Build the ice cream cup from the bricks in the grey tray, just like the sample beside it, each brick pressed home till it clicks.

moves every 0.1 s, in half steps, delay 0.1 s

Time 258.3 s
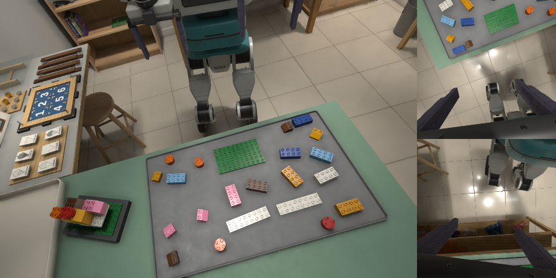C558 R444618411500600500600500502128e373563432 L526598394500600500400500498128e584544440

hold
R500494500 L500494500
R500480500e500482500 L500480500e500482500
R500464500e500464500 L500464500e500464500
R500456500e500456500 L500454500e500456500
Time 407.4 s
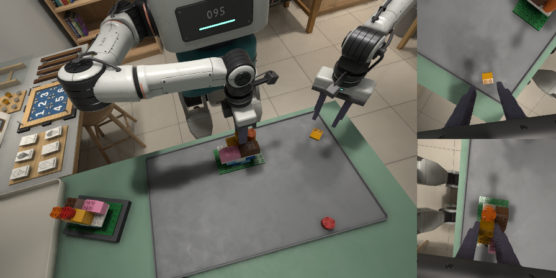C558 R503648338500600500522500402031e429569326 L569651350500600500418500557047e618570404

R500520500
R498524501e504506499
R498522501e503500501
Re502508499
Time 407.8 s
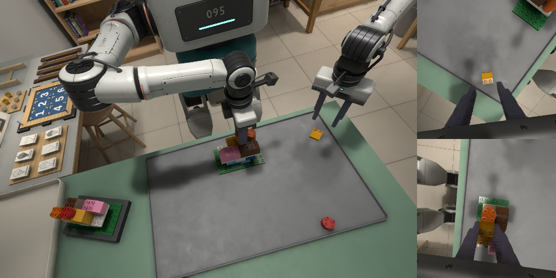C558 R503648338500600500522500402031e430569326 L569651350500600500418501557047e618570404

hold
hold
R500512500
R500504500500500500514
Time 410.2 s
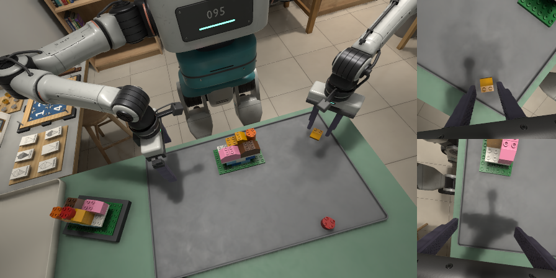C558 R444650322500600500522500402128e375574346 L568664349500600500418500557047e618575401

R467506491
R491502497
hold
R500500500
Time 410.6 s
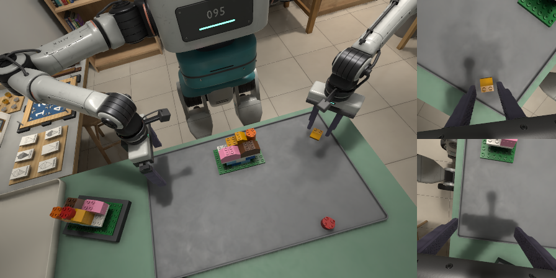C558 R438651321500600500522500402128e370576351 L568664349500600500418500557047e618575401

L500502500
R500500500 L500514500
L500528500500498500500
L500532500
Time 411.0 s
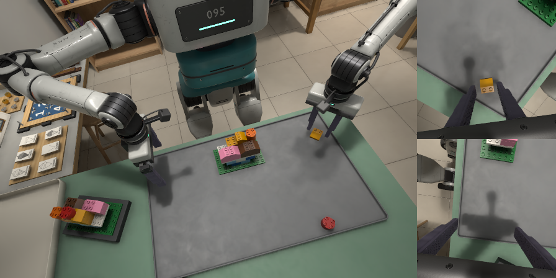C558 R438651321500600500522500402128e370576351 L568666349500600500418500557047e618575401

L500530500e496502491
L500518500e499498496
hold
hold
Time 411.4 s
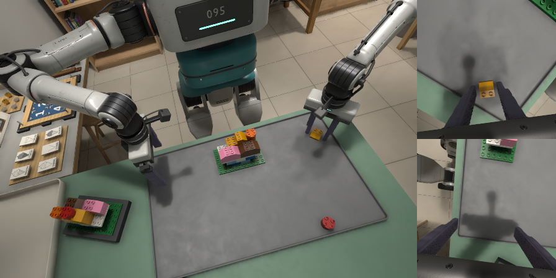C558 R438651321500600500522500402128e370576351 L567671349500600500418500557047e617576399

hold
L500500500500500500460
L500500500500500500460
L500500500500500500460
hold
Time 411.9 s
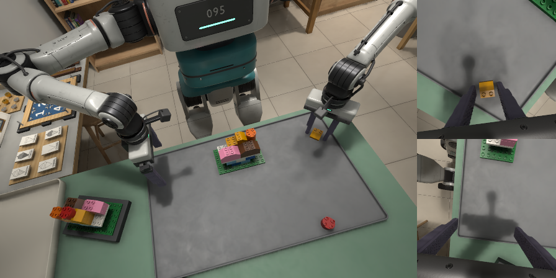C558 R438651321500600500522500402128e370576351 L568671349500600500418500557045e617576399

L500500500500500500465
hold
L498496501
L492472498500502500500
L478444496500506500500
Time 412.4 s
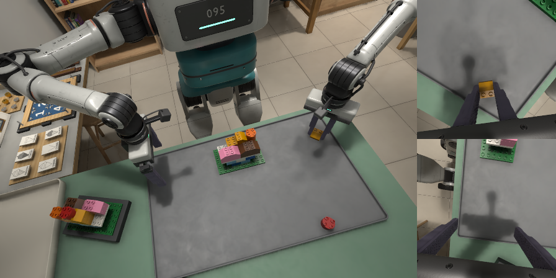C558 R438651321500600500522500402128e370576351 L567670349500600500418500557030e617576399

L447432490500516500500
L418434486502526499500
L402434484502528499500e451456427
L399434484501528502500
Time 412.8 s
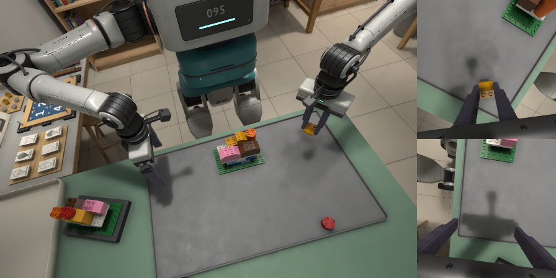C558 R438651321500600500522500402128e370576351 L557657347501600500425501566030e613571392

L399434484501530502500
L399436484501530502500
L397446483499530503500e424466438
L393458481499532503500e419470441
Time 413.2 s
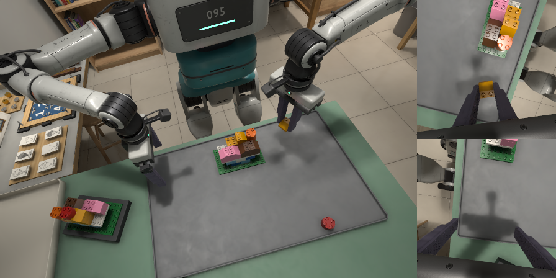C558 R438651321500600500522500402128e370576351 L535643344501600500441500581030e600562377

Re498494501 L387476480498534501500
L384494479498534501500
L389506483498532501500
L402512484499528503500
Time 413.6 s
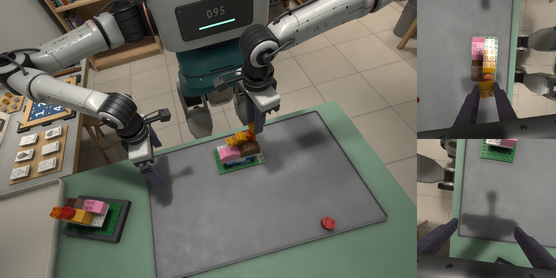C558 R438651321500600500522500402128e370575351 L510637339501600500463500593030e580558363

L433518487499520503500
L466524492498510501500
L488518496
L496506498
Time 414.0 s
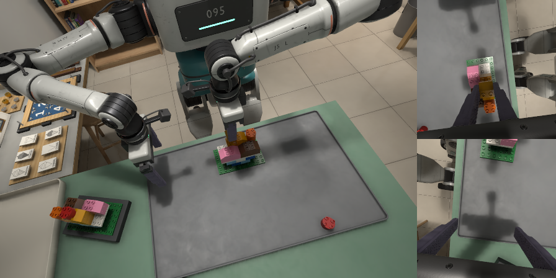C558 R438651321500600500522500402128e370575351 L495640337500600500478500598030e566561357

hold
hold
L503510501
L503522501
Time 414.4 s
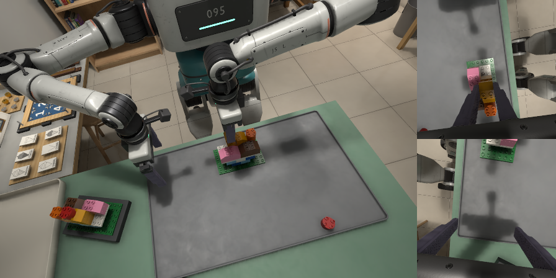C558 R438651321500600500522500402128e370575351 L494641336500600499478500598030e566562357

L503524501
L503518501
L503512501
L503510501e501498502
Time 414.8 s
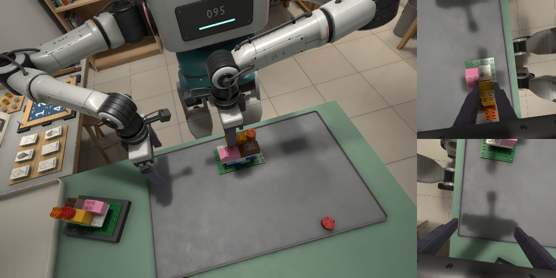C558 R438651321500600500522500402128e370575351 L495646337500600500478500598030e566564356

L501508502
L500508500
L500512500
L500516500
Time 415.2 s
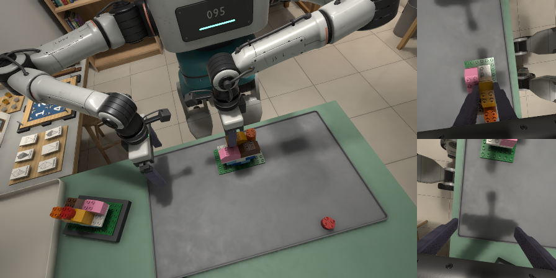C558 R438651321500600500522500402128e370576351 L495648337500600500478500598030e566564356

L500520500
L501522502
L503522501
hold
hold
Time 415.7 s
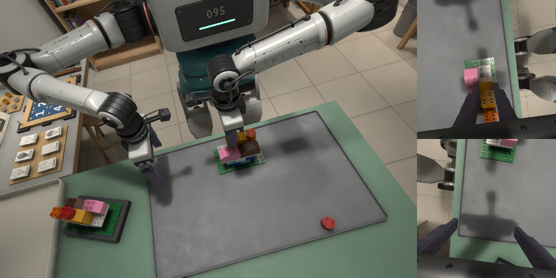C558 R438651321500600500522500402128e370576351 L495648337500600500478500598030e566565356

L502512499
L500504500500500500514
L500502500
hold
hold
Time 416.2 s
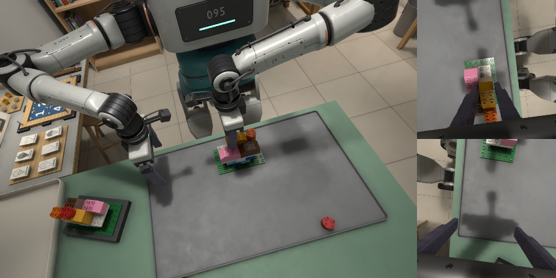C558 R438651321500600500522500402128e370576351 L495648337500600500478500598044e566565356

L502496499500500500503
L503470498
L509446492500496500500
L534452465498484501500e525474515
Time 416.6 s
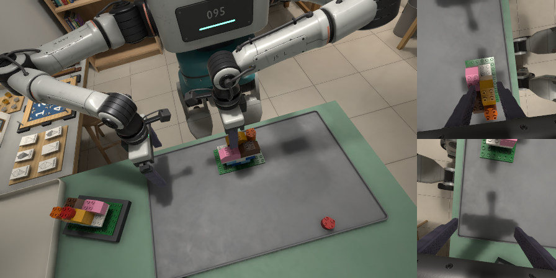C558 R438651321500600500522500402128e370576351 L495644336500600500478500598047e567564356

L564472437498472501500
L578486423498464501500
L581500420498462501500
L581516420498464501500
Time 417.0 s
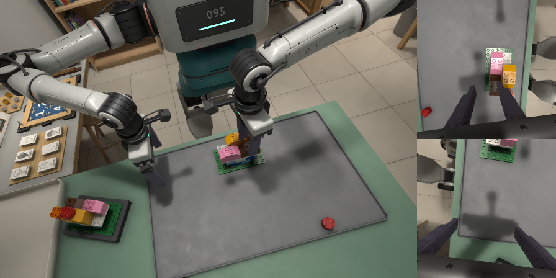C558 R438651321500600500522500402128e370576351 L509638323499600498457501590047e574561360

L580530422498464501500e523518506
L580536422498464501500
L578536423497464499500
L579538424496464501500
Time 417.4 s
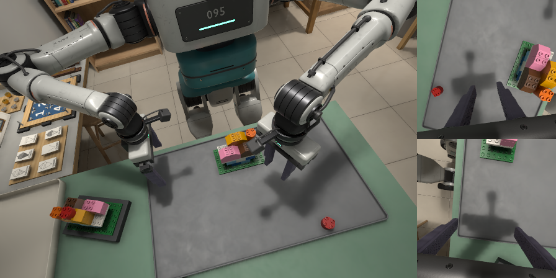C558 R438651321500600500522500402128e370576351 L527645306498600498434501575047e580566361

L578538423496466501500
L578538423497466502500e488530489
L576538424497466502500
L571536427497466502500
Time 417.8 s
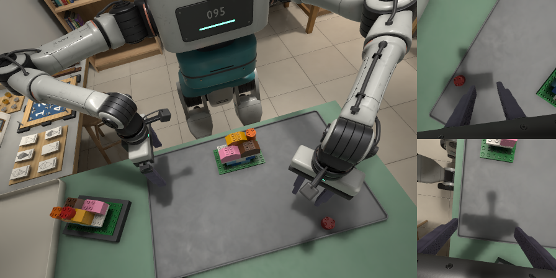C558 R438651321500600500522500402128e370576351 L545653289498600496416500555047e579573359

L563534433496470501500
L545534452497478499500
L525532473497488499500
L508518487
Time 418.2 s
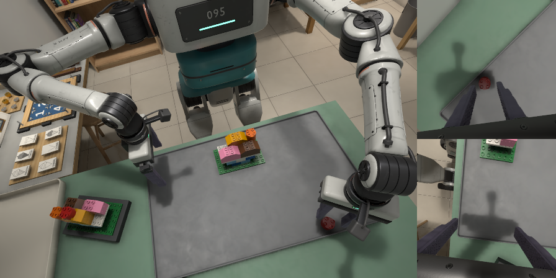C558 R438651321500600500522500402128e370576351 L557661278497600495407500537047e571583355

L499506496
hold
hold
hold
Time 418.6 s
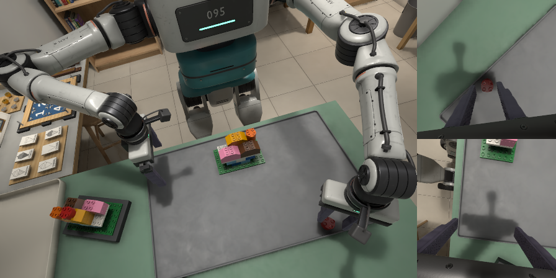C558 R438651321500600500522500402128e370576351 L557663277498600493407500537047e569585355

hold
L499514498
L497528499502500499500
L497534502
L498530501
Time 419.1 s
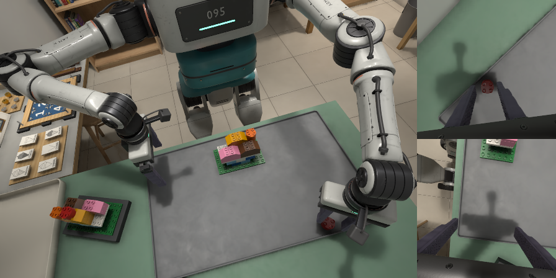C558 R438651321500600500522500402128e370576351 L557665276498600494407501537047e567586354

L500518500
hold
hold
hold
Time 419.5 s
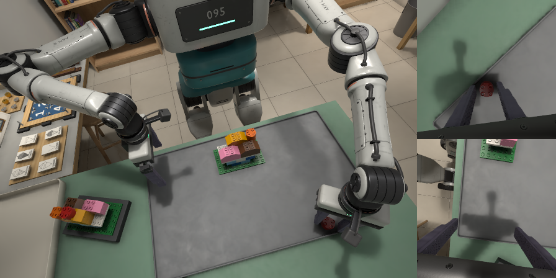C558 R438651321500600500522500402128e370576351 L557670277498600494407501537047e566589354

L500498500500500500460
L500500500500500500460
L500500500500500500460
L500500500500500500460
L500500500500500500490
L500500500500500500490
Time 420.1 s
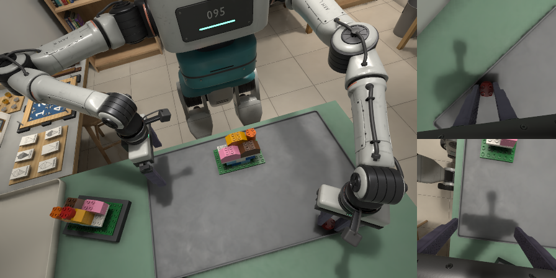C558 R438651321500600500522500402128e370576351 L557670277498600494407501537030e566589354

L497486502500498500490
L491460508500496500500
Re500500500 L478448525500492500500e541450511
L458452545501484502500
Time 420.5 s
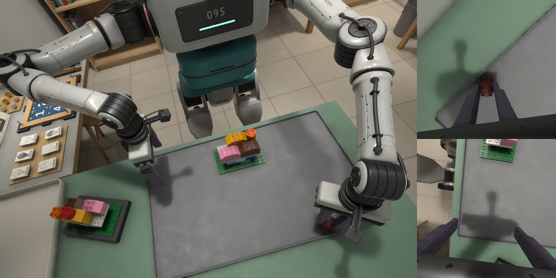C558 R438651321500600500522500402128e370576351 L556664278499600494406501535030e569586355

L442460564501478502500
L433460572503476501500
L429458577503474501500e524452518
L428458578501472502500e515452514
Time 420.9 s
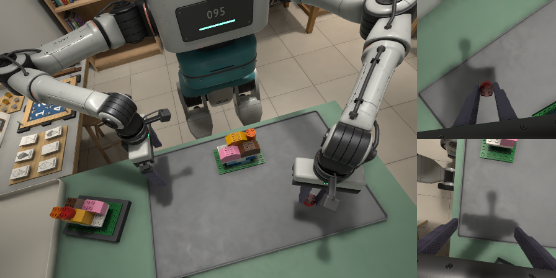C558 R438651321500600500522500402128e370576351 L543655291500600493402501519030e580575359

L428458578501472502500e505454511
L426458577504474502500e495460506
L425458578504474502500e489460505
L425458578503474501500e481458504
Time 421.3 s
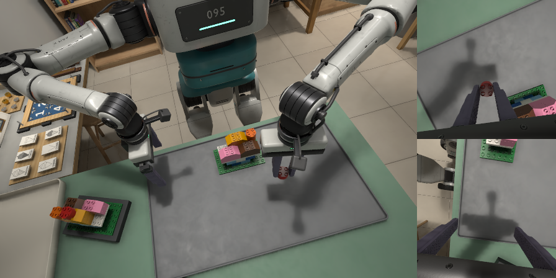C558 R438651321500600500522500402128e370576351 L527645308500600494400500498030e581564362

L426458577500474500500
L425464578501472502500
L426472577501472502500
L431486573501474502500
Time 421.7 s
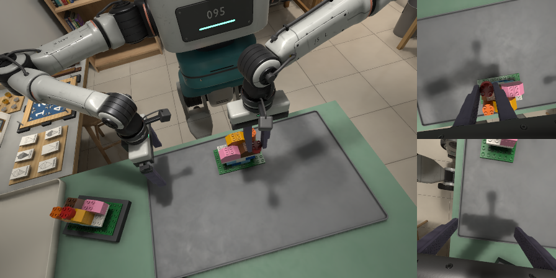C558 R438651321500600500522500402128e370576351 L511637325501600493402500478030e576555363

L442500564502478499500e457478493
L460512541501484502500e467488494
L479518522501492502500
L491512508
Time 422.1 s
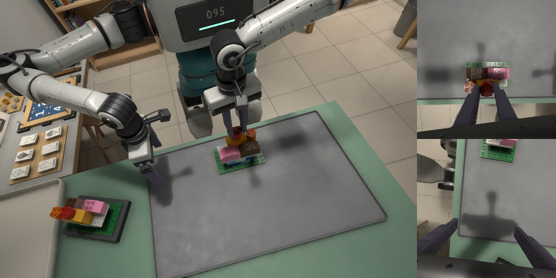C558 R438651321500600500522500402128e370576351 L500638337503600494407500464030e568551362

hold
hold
hold
L502506499500504500500
L502510499500508500500
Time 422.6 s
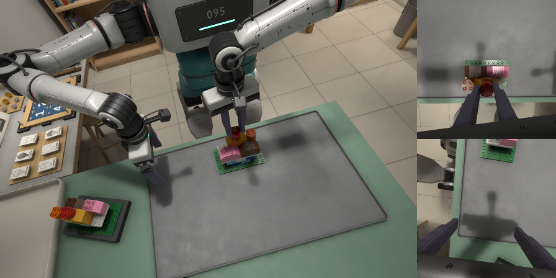C558 R438651321500600500522500402128e370576351 L499639337502600494407500464030e567551361

L502512499
L502510499
L500508500
L500508500
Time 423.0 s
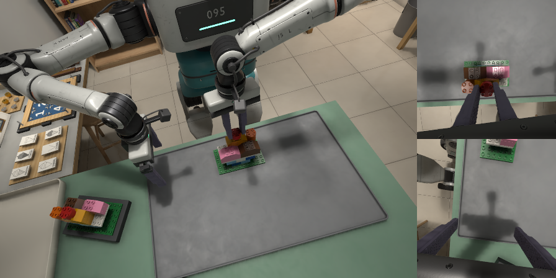C558 R438651321500600500522500402128e370576351 L499641337502600494406500467030e567553360

L500512500
L500516500
L500522500
L501524502
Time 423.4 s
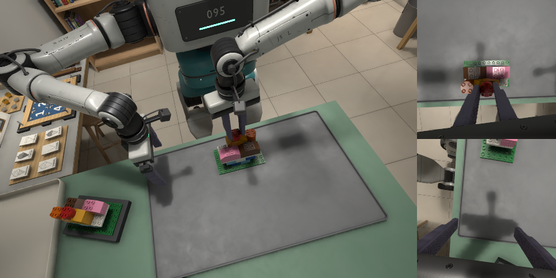C558 R438651321500600500522500402128e370576351 L499642337502600494406500467030e567553360

hold
hold
L500512500
L500504500502502499514
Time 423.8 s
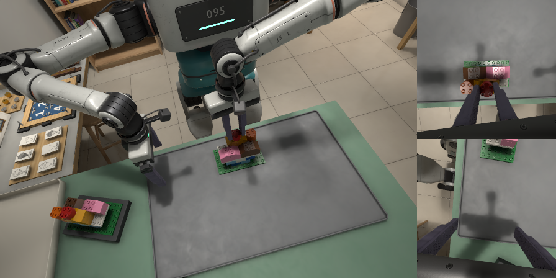C558 R438651321500600500522500402128e370576351 L499642337502600494406500467030e567553360

L500502500
hold
hold
hold
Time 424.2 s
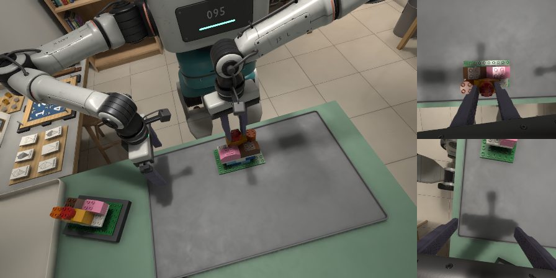C558 R438651321500600500522500402128e370576351 L499643337502600494406500467044e567554360

hold
L500496500500500500540
L506474501500500500540
L515452504500500500540
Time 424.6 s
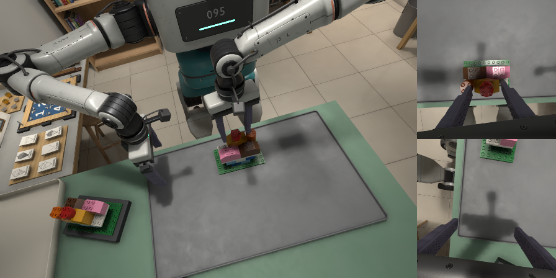C558 R438651321500600500522500402128e370576351 L499642337502600494405501468076e567554360

L546452517503500501540e550474531
L580466528504500502540e581480544
L599476535504500502540
L601480538506500501527
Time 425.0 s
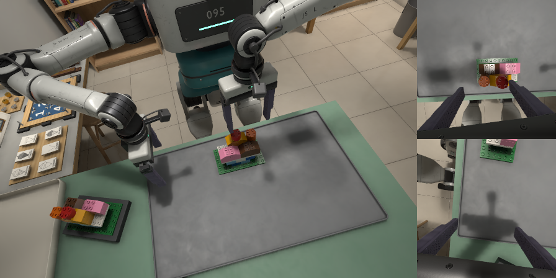C558 R438651321500600500522500402128e370576351 L512633341501600495405500467112e578549366

L598482537506500501500
L590484533506500501500
L572488528504500499500e555506557
L552492520
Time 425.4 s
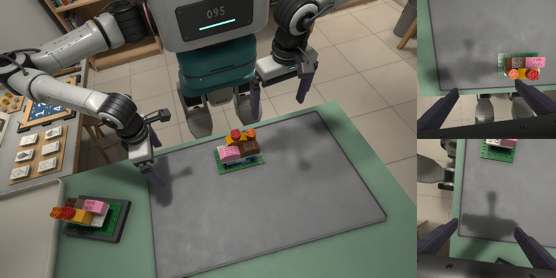C558 R438651321500600500522500402128e370576351 L532629349499600499405499468128e598551381

L527494511503500498500
hold
hold
hold
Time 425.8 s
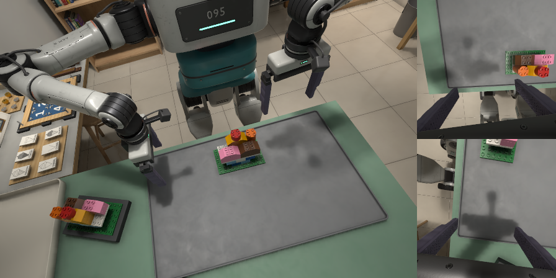C558 R438651321500600500522500402128e370576351 L537628351500600500405500468128e603551387

hold
L502500499
hold
hold
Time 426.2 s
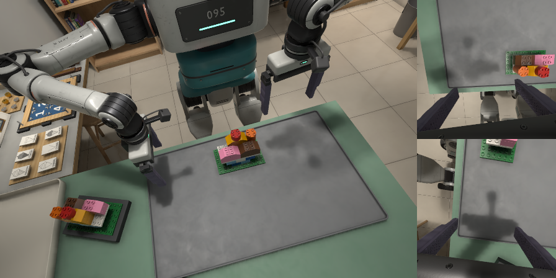C558 R438651321500600500522500402128e370576351 L537628351500600500405500468128e603551386

hold
hold
hold
hold
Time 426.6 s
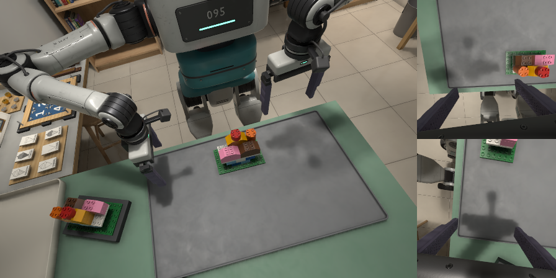C558 R438651321500600500522500402128e370576351 L537628351500600500405500467128e603551386

done
